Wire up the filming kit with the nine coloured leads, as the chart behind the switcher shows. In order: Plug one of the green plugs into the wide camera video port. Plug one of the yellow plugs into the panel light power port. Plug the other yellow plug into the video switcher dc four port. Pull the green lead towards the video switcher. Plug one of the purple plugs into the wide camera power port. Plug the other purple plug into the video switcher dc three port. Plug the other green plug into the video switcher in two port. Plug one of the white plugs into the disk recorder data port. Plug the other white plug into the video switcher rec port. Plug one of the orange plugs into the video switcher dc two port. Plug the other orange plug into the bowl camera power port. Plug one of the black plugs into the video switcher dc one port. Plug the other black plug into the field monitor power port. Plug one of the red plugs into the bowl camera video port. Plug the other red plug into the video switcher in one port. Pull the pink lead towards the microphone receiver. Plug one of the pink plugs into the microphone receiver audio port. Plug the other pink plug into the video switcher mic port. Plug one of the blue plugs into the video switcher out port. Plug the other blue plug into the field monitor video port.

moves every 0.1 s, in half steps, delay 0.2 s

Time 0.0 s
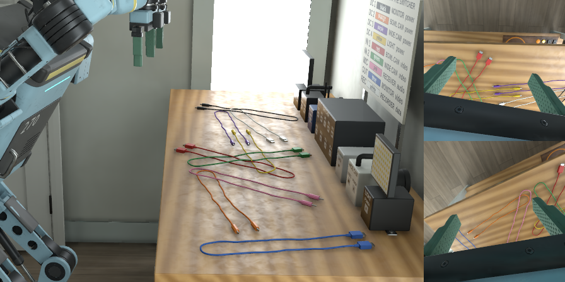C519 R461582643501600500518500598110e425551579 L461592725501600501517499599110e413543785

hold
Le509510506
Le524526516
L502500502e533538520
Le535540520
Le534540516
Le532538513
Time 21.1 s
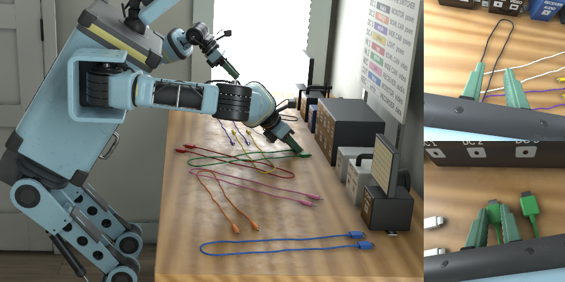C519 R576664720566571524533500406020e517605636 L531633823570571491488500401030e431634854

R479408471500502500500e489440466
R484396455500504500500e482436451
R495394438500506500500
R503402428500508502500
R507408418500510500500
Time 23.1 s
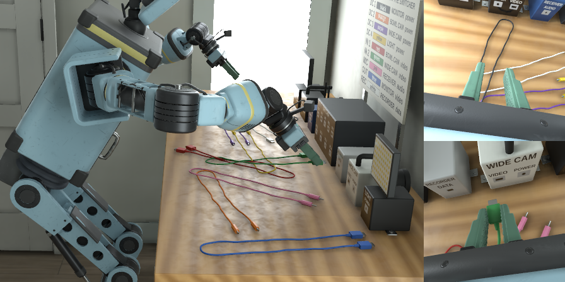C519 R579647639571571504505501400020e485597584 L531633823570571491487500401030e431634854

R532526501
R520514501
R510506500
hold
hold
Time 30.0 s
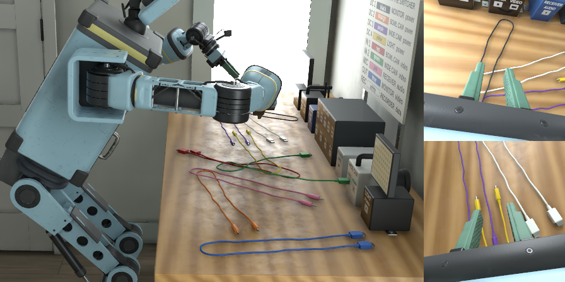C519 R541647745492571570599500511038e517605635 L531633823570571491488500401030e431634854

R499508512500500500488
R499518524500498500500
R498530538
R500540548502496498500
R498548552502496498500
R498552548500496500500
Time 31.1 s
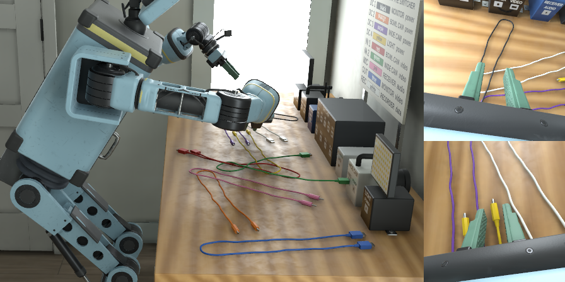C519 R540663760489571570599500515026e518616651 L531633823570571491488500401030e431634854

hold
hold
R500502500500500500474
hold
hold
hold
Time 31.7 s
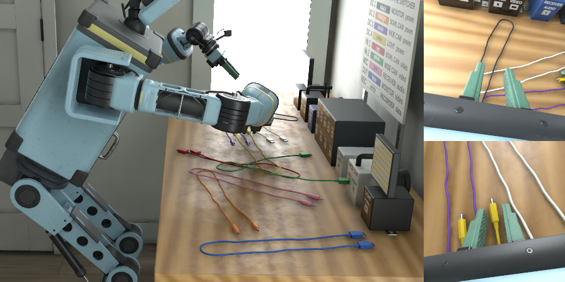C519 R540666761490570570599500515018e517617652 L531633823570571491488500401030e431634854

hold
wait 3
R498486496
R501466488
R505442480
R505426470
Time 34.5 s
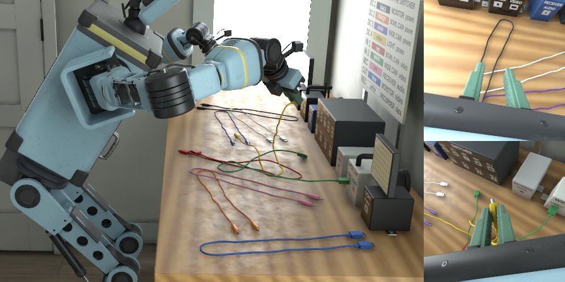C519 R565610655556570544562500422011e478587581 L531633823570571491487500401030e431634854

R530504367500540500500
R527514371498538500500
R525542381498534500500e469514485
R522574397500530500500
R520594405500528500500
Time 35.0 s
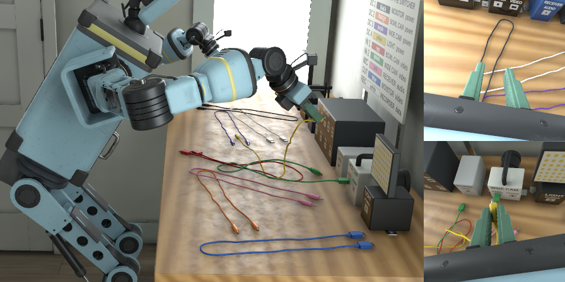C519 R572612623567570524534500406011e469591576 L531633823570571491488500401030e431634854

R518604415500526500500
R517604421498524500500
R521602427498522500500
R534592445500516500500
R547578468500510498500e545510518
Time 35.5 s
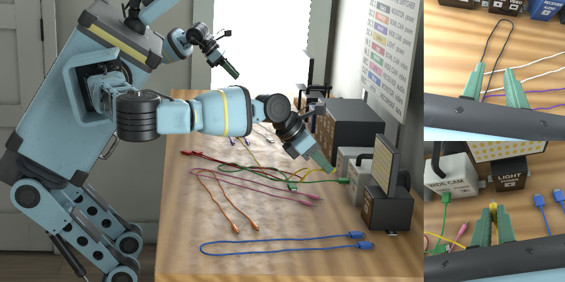C519 R577638599570571507511500401011e465598573 L531633823570571491488500401030e431634854

R551558488e551504522
R546540500
R536526503500500500500
R524514503
R510506500
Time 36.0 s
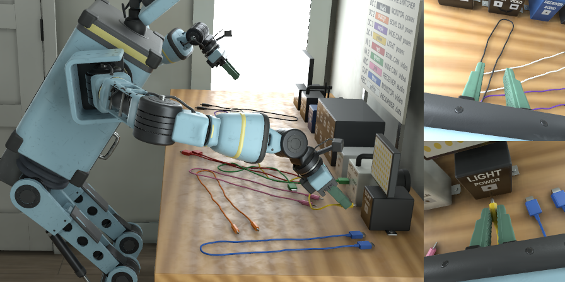C519 R590655593571570503505500400011e476601578 L531633823570571491488500401030e431634854

hold
R500500500
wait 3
R506500502
R512502502500502502500
R514502503
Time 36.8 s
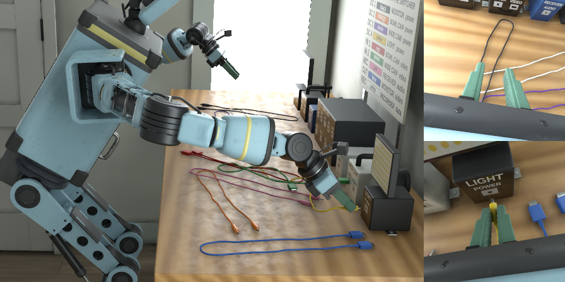C519 R591656593571570503505500400011e478601579 L531633823570571491488500401030e431634854

R514502503
R514500501
R514500501
R510500500
hold
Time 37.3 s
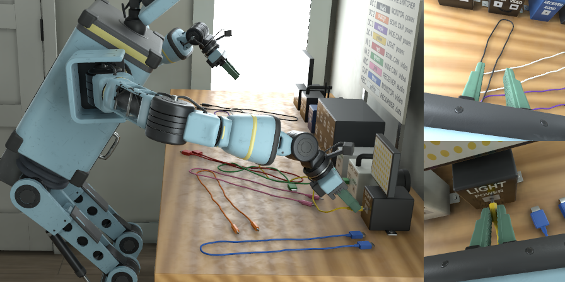C519 R594657594570571503504500400011e481602581 L531633823570571491488500401030e431634854

hold
R510500498
R516500499
R520500499
R524500499
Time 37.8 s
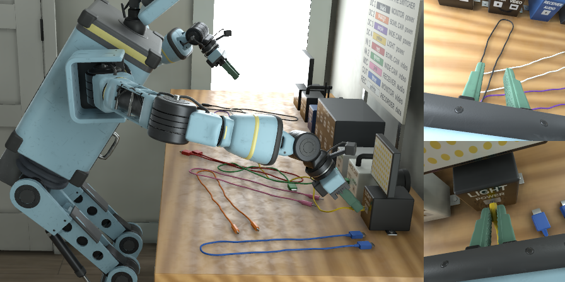C519 R596657594570572503504500400011e483602583 L531633823570571491488500401030e431634854

hold
hold
R510498498
R504498498
R500498498
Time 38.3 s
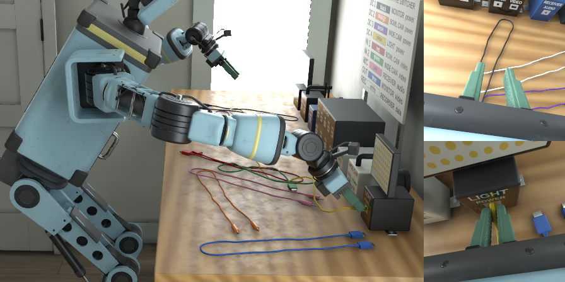C519 R597657594569572503504500400011e484602583 L531633823570571491488500401030e431634854

R496498500
hold
hold
hold
R498498500
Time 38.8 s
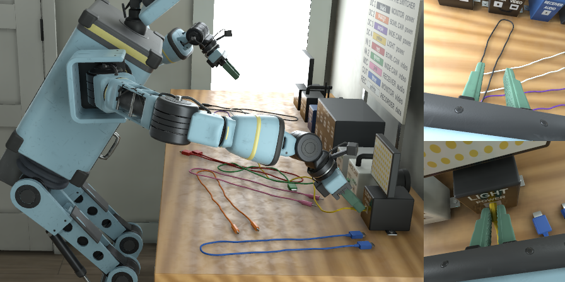C519 R597657594570571503504500400011e483602583 L531633823570571491488500401030e431634854

hold
hold
hold
R498498500500500500512
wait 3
R494496500
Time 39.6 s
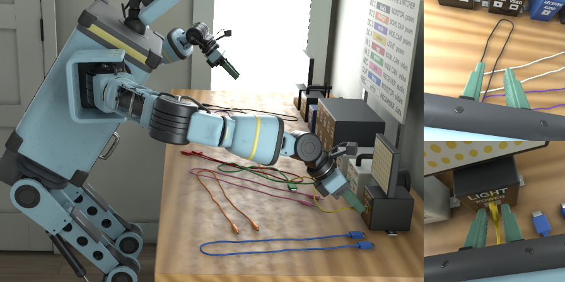C519 R596656594571571503504500400023e483602582 L531633823570571491488500401030e431634854

R482484499
R468468499
R452454504500496500500
R445442526500490500515
R445438564500478500500
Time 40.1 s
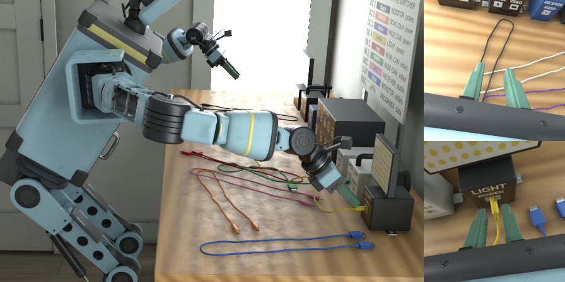C519 R590650594571571503505500400023e476600578 L531633823570571491488500401030e431634854

R450440600500466500500
R453448618500458502500
R455460626500454502500e498486500 Le500500500
R454478632502452500500e508488504
R454492636502452500500e518492511
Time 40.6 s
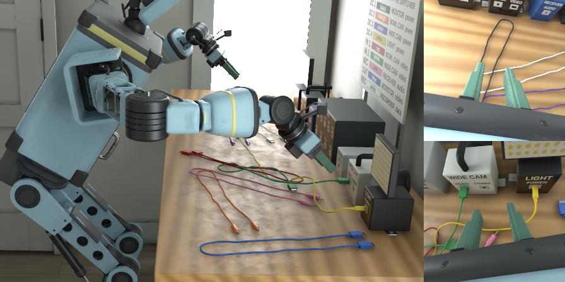C519 R576636619566571524534499406038e469597575 L531633823570571491488500401030e431634854

R452500636502452502500e527496513
R450500634500452502500e533496517
R451500630500452500500e537496520
R450502632500452500500e545496526
R451500630502454500500e553494532
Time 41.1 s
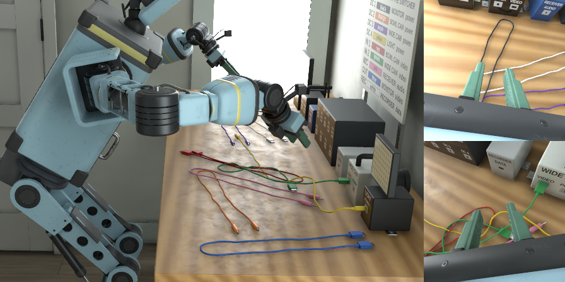C519 R565635651552571547568500427038e474596578 L531633823570571491488500401030e431634854

R451500628502454500500e556496538
R449500628502454500500e560498547
R449500626500454500500e564500553
R451498626500454500500e569500567
R449504626500452500500e569506573
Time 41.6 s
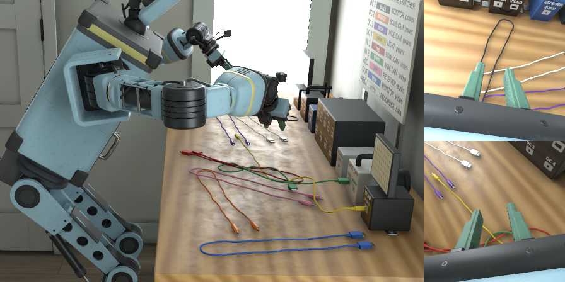C519 R551635686527571565593500462038e488595587 L531633823570571491488500401030e431634854

R449510624502454500500e567512581
R451522618502456500500e562516587
R458524604500462500500e553522582
R464530585500468500500e541526574
R473536563500476500500
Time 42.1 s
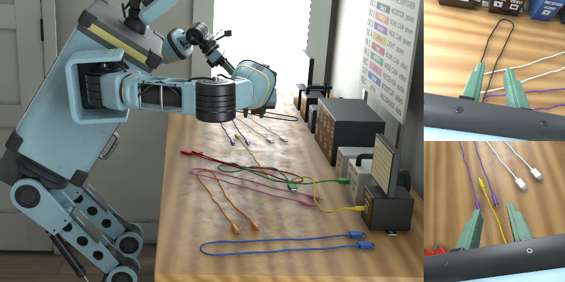C519 R538638719498571571600500504038e506596608 L531633823570571491488500401030e431634854

R482534543502484500500
R489534524500490500500
R496522512
R498512504
hold
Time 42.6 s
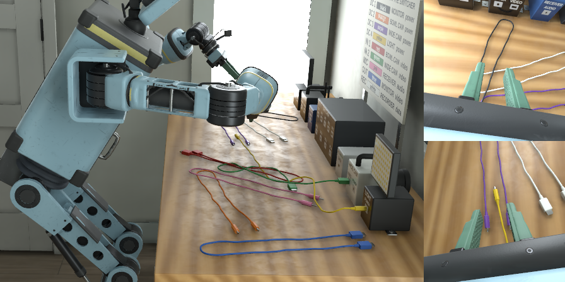C519 R532647732485571569598500521038e513603622 L531633823570571491488500401030e431634854

hold
hold
R498508510500500500484
R495518522
R492530538502498500500
R492540546
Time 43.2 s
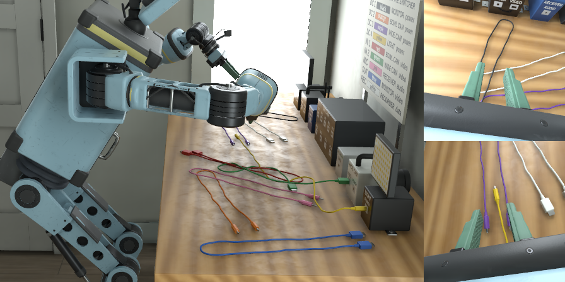C519 R532648733485571569598500521035e514604623 L531633823570571491488500401030e431634854

R492548548
R492550546500500500500
R493548534
R495540522
R498528512e501510514
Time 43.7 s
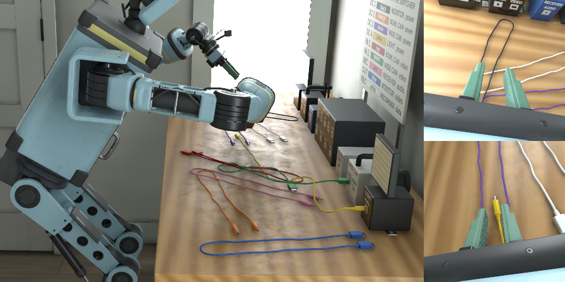C519 R530660745484571569598500522022e517612635 L531633823570571491488500401030e431634854

R500516506500500500478e502504510
R502508502e500502502
Re500502502
R504502500
hold
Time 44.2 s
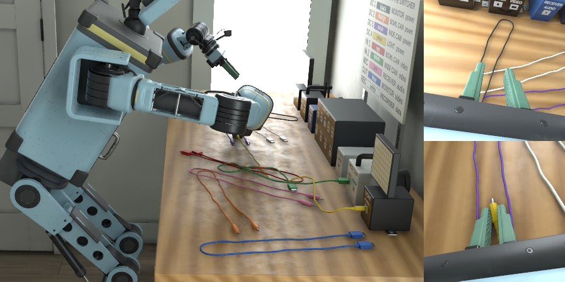C519 R529666748484571569598500522011e517613637 L531633823570571491488500401030e431634854

hold
hold
R502486494
R504468488
R505442480
R507422472500502500500
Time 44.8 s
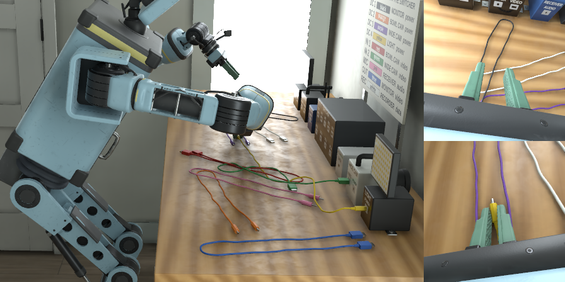C519 R530665747484571569598500522011e517613637 L531633823570571491488500401030e431634854

R519402465500516500500
R532388459500530500500e488418453
R540382454500542500500e480402451
R546386452500552502500
R556400444500562502500
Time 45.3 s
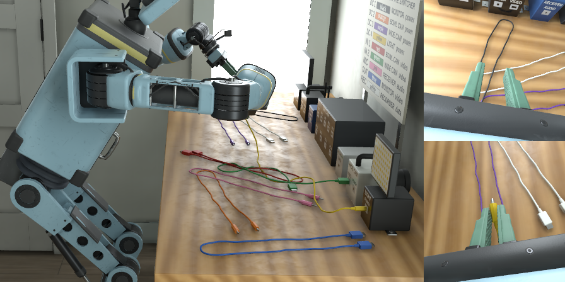C519 R534642739493571570599500510011e515599627 L531633823570571491487500401030e431634854

R567418435500572500500
R567448431498576500500
R567474429498578500500
R567504425500578502500
R567530423500580502500
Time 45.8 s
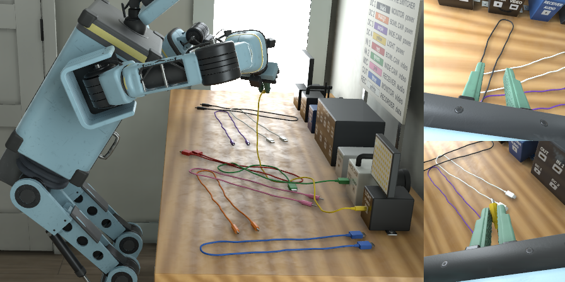C519 R550618723533570563588500453011e506574617 L531633823570571491487500401030e431634854

R565562423500578500500e509504516
R559588428498574500500e523524527
R553608434498566500500e531542529
R550614442500558500500e535556533
R552602458500542500500e533560535
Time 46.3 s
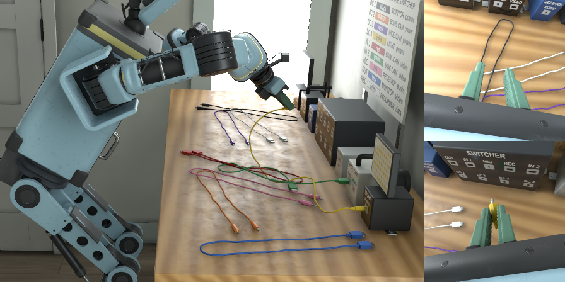C519 R567629703566571526537500407011e506572618 L531633823570571491488500401030e431634854

R555582478500524500500e527556531
R552562492500510500500e521542531
R548546498500504500500
R534530501
R522518503
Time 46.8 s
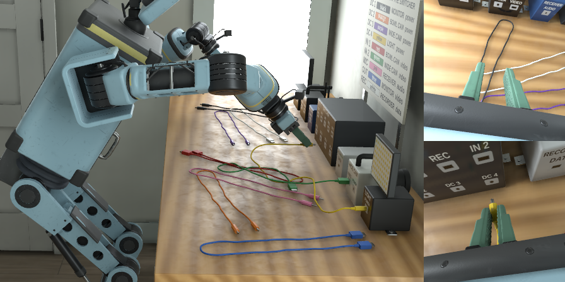C519 R581653694571570504505500400011e513586627 L531633823570571491488500401030e431634854

R510508502
R504502500
hold
hold
hold
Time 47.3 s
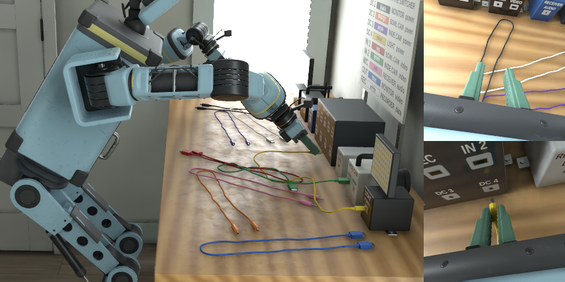C519 R587657694571570503505500400011e515590629 L531633823570571491488500401030e431634854

hold
hold
R500500502
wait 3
R508500498500502492500
R516500497501504486500
R520502499501504488500
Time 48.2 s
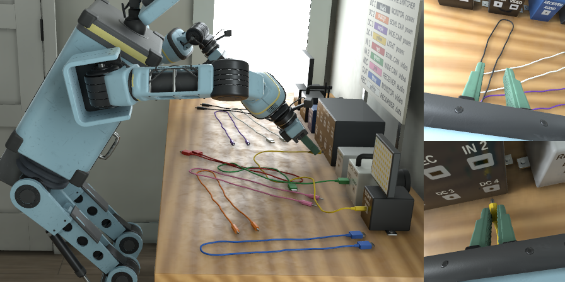C519 R587657695571570503505500400011e515590630 L531633823570571491488500401030e431634854

R520500501
R518500501
R516500501
R510500500
hold
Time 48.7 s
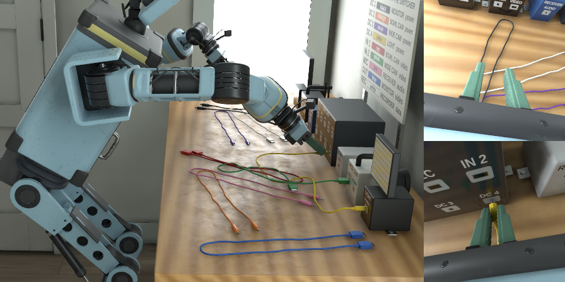C519 R592657694576565502502500400010e516592631 L531633823570571491488500401030e431634854

hold
R512498501
R518498501
R522498501
R524500499
Re502496508
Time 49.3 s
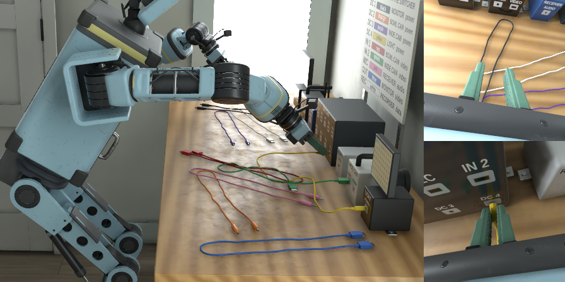C519 R593657694575566502502500400010e516592632 L531633823570571491488500401030e431634854

hold
R510498498
R504498498
R500498498
R498498500
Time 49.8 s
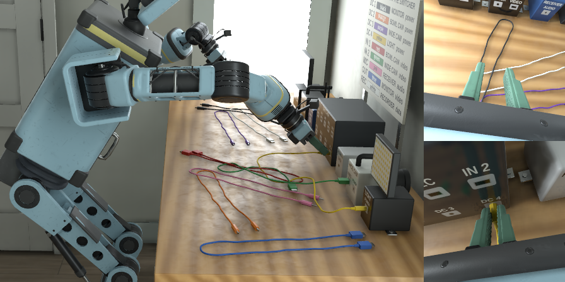C519 R594657695575566502502500400011e516592633 L531633823570571491488500401030e431634854

R496498500
hold
hold
R500500500
hold
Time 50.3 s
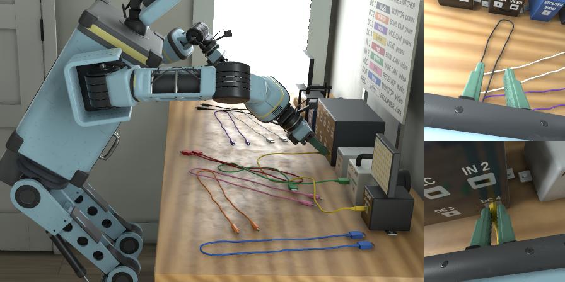C519 R594657695576565502502500400011e516592632 L531633823570571491488500401030e431634854

hold
hold
R498500500500500500512
hold
hold
hold
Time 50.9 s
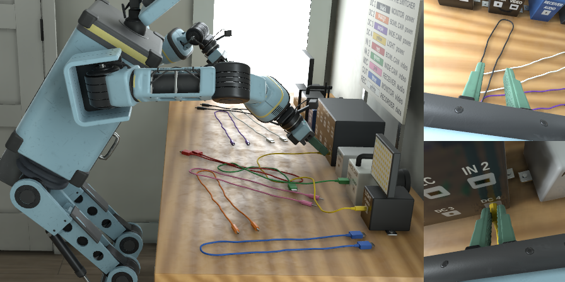C519 R594658695576565502502500400014e516592632 L531633823570571491488500401030e431634854

R496496500
R484486499
R468472497500498500500
R454458496500496500500
R448444488500484502524e476456451
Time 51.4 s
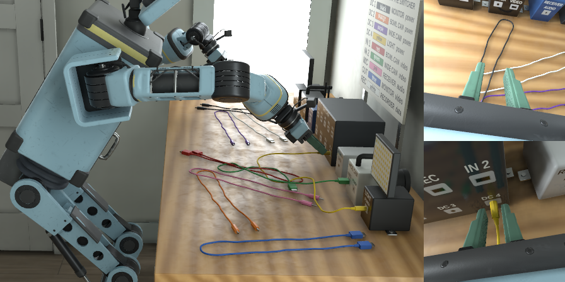C519 R590654694576565502503500400023e515590630 L531633823570571491488500401030e431634854

R453428472500460504500e454442414
R462426458500444504500
R472446459500444502500
R481466465500448502500e447466434
R485478469500452502500e456466456
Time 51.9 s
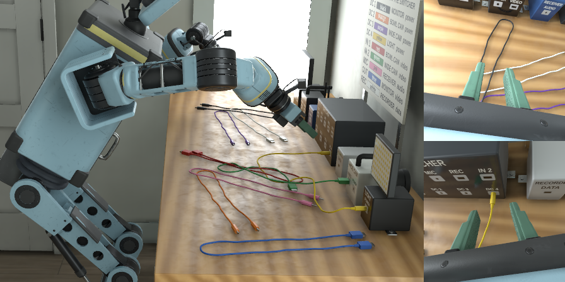C519 R579638687569566528537500407047e503579609 L531633823570571491487500401030e431634854

R487482471500460500500
R487494471500464500500
R489498476500466502500e481526465
R491498478500468502500e484550459
R487500475498464500500e488572459
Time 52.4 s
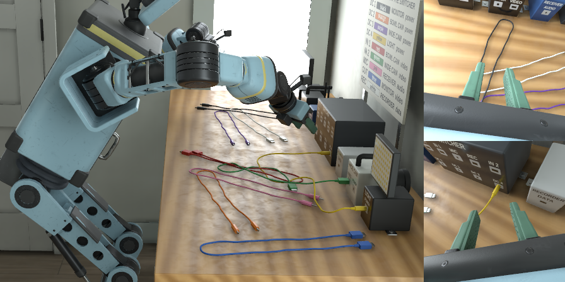C519 R575635680556567549566500425047e495574600 L531633823570571491487500401030e431634854

R483500469498458500500e486578461
R481500465498454500500e491576472
R480502463498450500500e495568484 Le500500500
R476508453498440500500e500560494
R472514445498432500500e510538506
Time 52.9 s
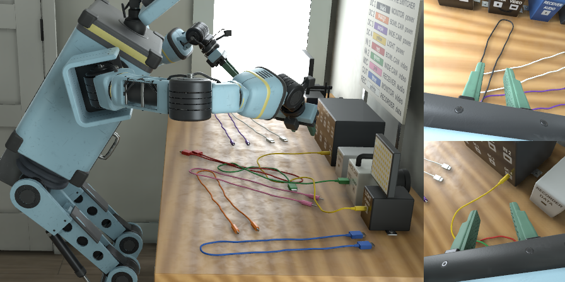C519 R571635672534569564589500454047e492592591 L531633823570571491488500401030e431634854

R472522447498434500500
R474530453498440500500
R480538461498452500500
R485540469498464498500
R491536484498478498500
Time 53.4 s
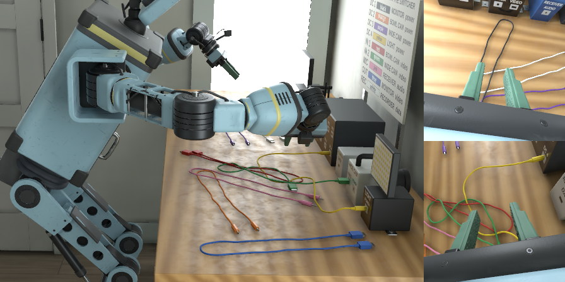C519 R564641657492570571599500512047e496603594 L531633823570571491488500401030e431634854

R496528492498490500500
hold
R500504498
hold
hold
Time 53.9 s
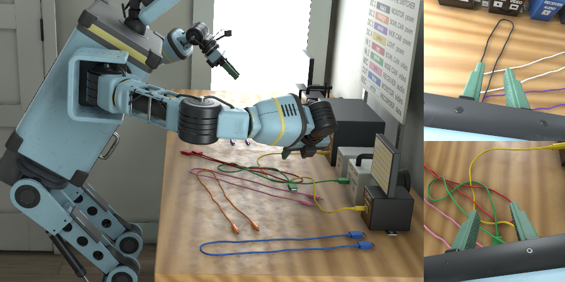C519 R563647655484571569598500522047e497605595 L531633823570571491488500401030e431634854

R498510508500496500472
R493520516500492500500
R487534525500486500500
R485544531500482500500
R485552533500484500500
R487554529500486500500
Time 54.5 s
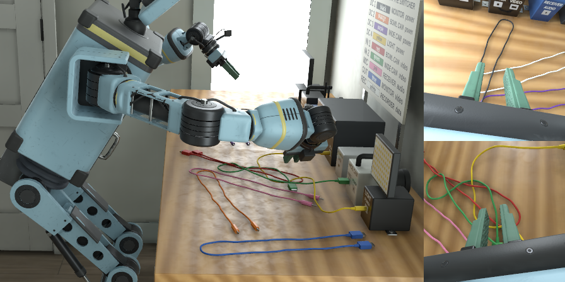C519 R561652658479571568596500529019e499607597 L531633823570571491488500401030e431634854

R489548522500490500500
R493538514
R496526508e502502502
R498516506e502500502
hold
